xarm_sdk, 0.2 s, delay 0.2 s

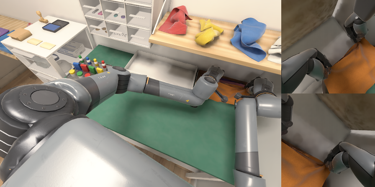R 710 -242 116, 52 -2 -85, 85 -4 52, 0, tips 16 47 120, 24 53 124, 6 55 126, -13 48 121. L 674 -73 114, 50 -7 -86, -86 12 -51, 0, tips 18 -47 119, 25 -59 124, 6 -57 123, -13 -54 121. Base. Camera 113 37 610, 48 29 -83, 52 -85 0
right.set_servo_cartesian([709.7, -242.1, 115.7, 148.6, -0.3, 87.5])
right.set_gripper_position(0)
right.move_thumb(15.7, 47.5, 120.1)
right.move_index(24.0, 52.6, 123.8)
right.move_middle(5.6, 55.3, 125.6)
right.move_ring(-12.7, 48.2, 121.3)
left.set_servo_cartesian([673.8, -73.2, 113.6, -149.7, -0.1, -97.8])
left.set_gripper_position(0)
left.move_thumb(17.6, -47.0, 119.4)
left.move_index(24.6, -59.4, 124.3)
left.move_middle(5.6, -57.3, 123.4)
left.move_ring(-13.2, -53.9, 121.2)
base.move(0.0, 0.0, 0.0)

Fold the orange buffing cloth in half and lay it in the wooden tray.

right.set_servo_cartesian([708.6, -242.0, 116.8, 148.5, -0.2, 87.5])
right.move_thumb(21.7, 72.2, 105.5)
right.move_index(23.0, 34.5, 114.8)
right.move_middle(5.6, 43.2, 118.8)
left.set_servo_cartesian([672.7, -73.2, 114.6, -149.6, -0.1, -97.8])
left.move_thumb(21.7, -70.1, 106.4)
left.move_index(22.7, -38.8, 115.2)
left.move_middle(5.6, -49.2, 119.4)
left.move_ring(-13.3, -54.2, 121.2)
